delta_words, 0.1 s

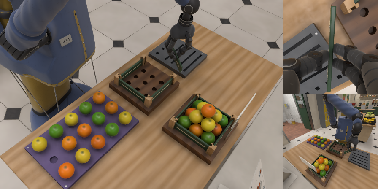R 235 833 946, -3 100 0, -97 -3 -23, 3, tips 0 -13 176, 15 12 178, -15 12 177. Base. Camera 945, 6 77 63, 100 -8 0

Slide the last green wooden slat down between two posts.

R left 33 up 11 near 17 ccw 17 tipleft 1 close 3t500514494i500489495m500491496 B500500500
